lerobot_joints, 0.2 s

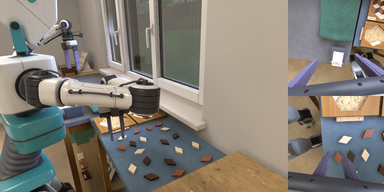R joints 81 57 -91 135 -100 87 16, 315 -201 55, 1 0 -100, 89 -46 0, 40. L joints 126 63 -96 100 -68 113 -140, 400 347 316, 0 0 -100, 0 -100 0, 128. Torso joints 335. Base. Camera -97 -848 505, 64 69 -33, 72 -69 -6
{"right_j1.pos": 80.8, "right_j2.pos": 57.2, "right_j3.pos": -90.8, "right_j4.pos": 135.0, "right_j5.pos": -99.8, "right_j6.pos": 87.2, "right_j7.pos": 15.6, "right_grip.pos": 31, "left_j1.pos": 126.3, "left_j2.pos": 63.2, "left_j3.pos": -96.0, "left_j4.pos": 99.6, "left_j5.pos": -68.4, "left_j6.pos": 112.9, "left_j7.pos": -140.0, "left_grip.pos": 100, "t1.pos": 335.2, "forward.pos": 0.0, "left.pos": 0.0, "turn_left.pos": 0.0}

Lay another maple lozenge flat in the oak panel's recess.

{"right_j1.pos": 79.8, "right_j2.pos": 68.3, "right_j3.pos": -90.3, "right_j4.pos": 138.4, "right_j5.pos": -99.8, "right_j6.pos": 86.6, "right_j7.pos": 16.5, "right_grip.pos": 31, "left_j1.pos": 126.3, "left_j2.pos": 63.2, "left_j3.pos": -96.0, "left_j4.pos": 99.7, "left_j5.pos": -68.4, "left_j6.pos": 112.9, "left_j7.pos": -140.0, "left_grip.pos": 100, "t1.pos": 335.2, "forward.pos": 0.0, "left.pos": 0.0, "turn_left.pos": 0.0}
